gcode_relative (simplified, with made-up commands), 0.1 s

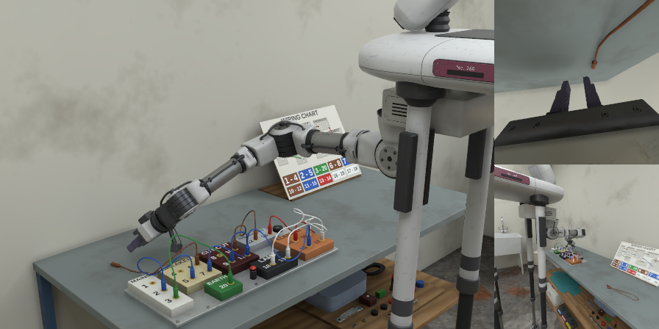R 809 428 58, 70 24 -67, -34 94 -1, 26. Base. Camera -550 1242 772, 70 -64 -30, -68 -73 -2

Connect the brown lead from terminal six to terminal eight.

G91 G1 X4.7 Y13.0 Z-5.8 A0.5 B-1.5 C-0.9 S26.1
